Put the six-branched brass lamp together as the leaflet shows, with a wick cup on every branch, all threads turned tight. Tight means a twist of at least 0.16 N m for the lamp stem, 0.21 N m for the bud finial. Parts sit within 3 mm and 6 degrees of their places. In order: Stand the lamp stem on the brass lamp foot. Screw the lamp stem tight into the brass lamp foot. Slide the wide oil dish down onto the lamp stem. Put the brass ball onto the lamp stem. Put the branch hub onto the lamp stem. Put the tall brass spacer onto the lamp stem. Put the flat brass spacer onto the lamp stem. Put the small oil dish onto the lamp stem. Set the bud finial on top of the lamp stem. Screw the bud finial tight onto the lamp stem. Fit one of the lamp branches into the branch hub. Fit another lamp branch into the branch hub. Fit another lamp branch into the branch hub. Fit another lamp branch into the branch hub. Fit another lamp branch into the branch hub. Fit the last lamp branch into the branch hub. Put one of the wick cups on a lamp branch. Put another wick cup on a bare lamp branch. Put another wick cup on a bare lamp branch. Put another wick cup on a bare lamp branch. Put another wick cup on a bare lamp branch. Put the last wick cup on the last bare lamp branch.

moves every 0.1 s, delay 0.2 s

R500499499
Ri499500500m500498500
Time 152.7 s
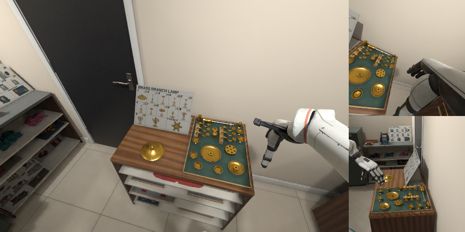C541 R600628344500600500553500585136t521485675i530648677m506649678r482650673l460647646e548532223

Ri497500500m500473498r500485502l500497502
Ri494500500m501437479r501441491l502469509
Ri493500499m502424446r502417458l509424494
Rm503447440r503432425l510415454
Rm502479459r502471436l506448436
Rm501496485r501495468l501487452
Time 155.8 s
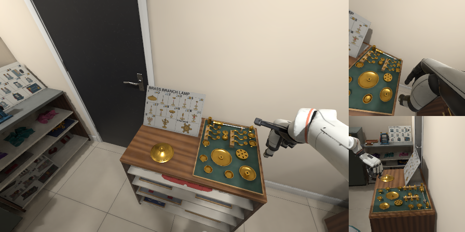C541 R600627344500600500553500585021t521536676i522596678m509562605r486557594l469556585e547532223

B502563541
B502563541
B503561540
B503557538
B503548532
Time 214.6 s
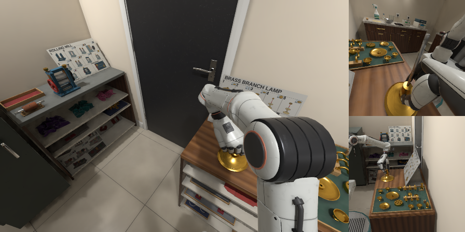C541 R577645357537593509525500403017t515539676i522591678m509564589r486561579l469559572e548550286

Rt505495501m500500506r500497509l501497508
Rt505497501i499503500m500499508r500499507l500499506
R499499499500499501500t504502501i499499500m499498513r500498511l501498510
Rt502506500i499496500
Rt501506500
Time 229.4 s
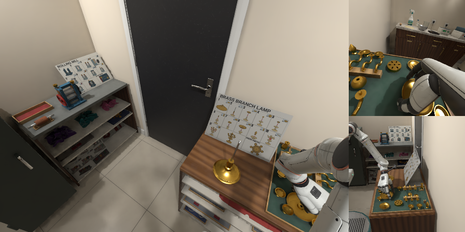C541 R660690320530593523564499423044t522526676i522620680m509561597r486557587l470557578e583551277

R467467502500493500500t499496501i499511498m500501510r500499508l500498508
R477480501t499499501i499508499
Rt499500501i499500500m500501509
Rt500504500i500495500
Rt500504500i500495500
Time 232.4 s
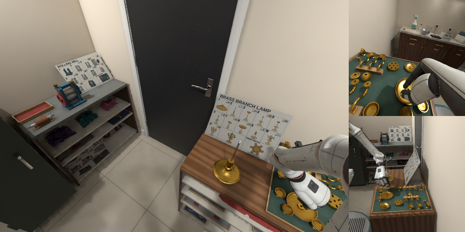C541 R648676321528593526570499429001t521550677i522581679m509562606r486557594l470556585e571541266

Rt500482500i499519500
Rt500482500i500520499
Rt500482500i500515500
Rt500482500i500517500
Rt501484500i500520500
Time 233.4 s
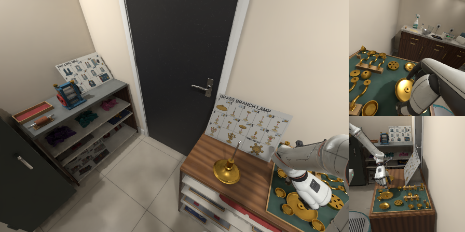C541 R648676321522595523572500431056t521513677i521619678m509562606r486557594l470556585e571540266

R507498494496488521500t500483500i500516500
R508498494498487521500i500513499
R507499494501485520500t500492500
R507499495504483519500i500502500
R507500495506482517500
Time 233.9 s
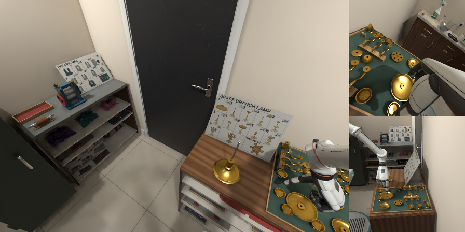C541 R649675318482597515581524446091t521491676i521644678m509562606r486557594l470556585e577540262

R506501494508481515500
R506501494510480513500
R506501494513480511500
R505502495514480508500
R504501494515479505500
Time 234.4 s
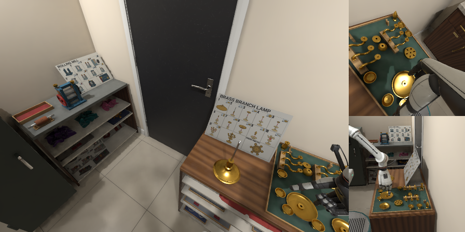C541 R650676315449585514583553481093t521488676i521642678m509562606r486557594l470556585e586543258

R503502494516480502500
R502502495517481499500
R501502495517481496500
R501502495517481494500
R499503494516482492500
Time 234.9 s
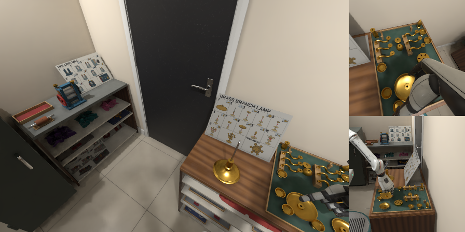C541 R652676314439578515577556530093t521488676i521642678m509562606r486557594l470556585e594545254

R499503495516483489500
R498503495515484487500
R497503495513485485500
R496504496511487484500
R496505497509489485500
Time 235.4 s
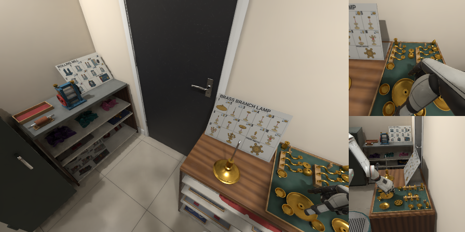C541 R653678312450584518568526568093t521488676i521642678m509562606r486557594l470556585e597546249

R496505497507491487500
R496504498505493489500
R497503499503495493500
R498502500501498497500
hold
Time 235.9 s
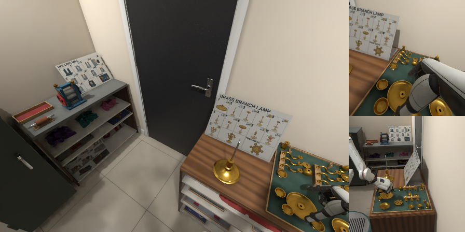C541 R653681311469592522558500582093t521488676i521642678m509562606r486557594l470556585e596544246

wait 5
R499499500
hold
hold
R499507501
R499516502
R499520502
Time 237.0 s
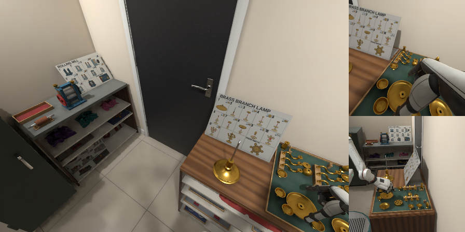C541 R653681311470593523557499582093t521488676i521642678m509562606r486557594l470556585e596545246

R500519501500500499500
R499516500
R499513499
R499508499
R500505499
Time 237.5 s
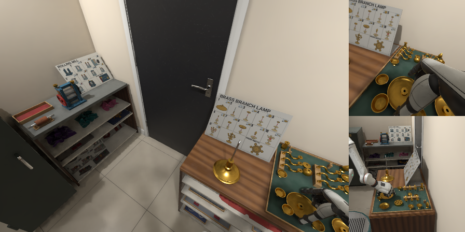C541 R653692312470593522557499582093t521488676i521642678m509562606r486557594l470556585e602549249

R500502500
R499501500
R499500500
hold
hold
Rt500506500i500496500
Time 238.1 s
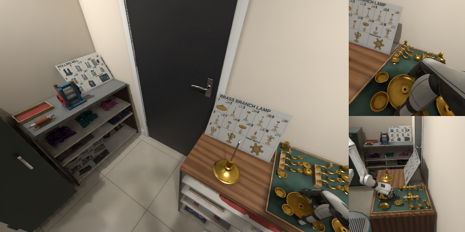C541 R653694312470593522557499582093t521488676i521642678m509562606r486557594l470556585e604551249

R499499499t500512500i500491500
Rt500505501i500499500m500500499l500500499
Rt500508503i500495501m500500496r500501497l500500497
Rt500513504i501489503m500499495r500500496l501500496
Rt500514503m500500495r500500496l501501496
Rt499514502i500488502m500500495r500500496l501501496
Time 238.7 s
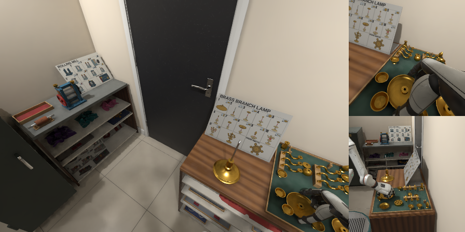C541 R653694312470593522557499582085t522494677i521638679m509562604r486557593l470556584e604551249

Rm500500496r500500496l501501496
Rt500514502m500500496r500501496l501501497
Rm500500496r500501496l500501497
Rm500500496r499501496l500501497
Rm500500496r499501496l500501497
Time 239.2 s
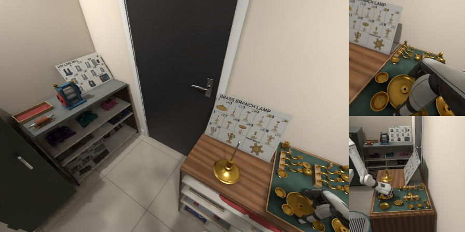C541 R653694312470593522557499582083t522495678i521636680m509562596r486557586l470557577e604551249

Rm500501496l500501497
hold
Rm500502498r500502498l500501499
hold
hold
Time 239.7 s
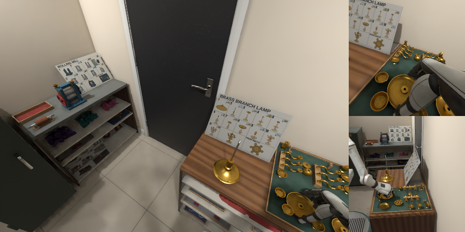C541 R653694312470593522557499582084t522495678i521636680m509563589r486559580l469559573e604551249

R499500500
hold
R499499500
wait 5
R500499501
R502499503
R503499505
R503499505
R503499505
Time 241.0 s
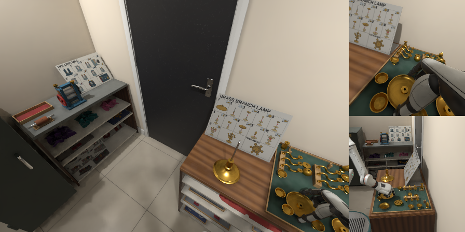C541 R654694313470593522557499582084t522495678i521636680m509564589r486560580l469560572e604551250

R503499505
R502499504
hold
hold
hold
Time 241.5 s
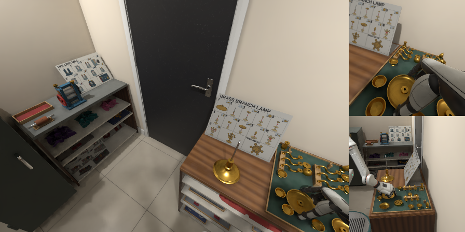C541 R655693315470593522557499582084t522495678i521636680m509564589r486560580l469560572e605552251

R500497500
R500494500
R500490499
R499488499
R499490500r499501500
R499493500t500501500i501499500
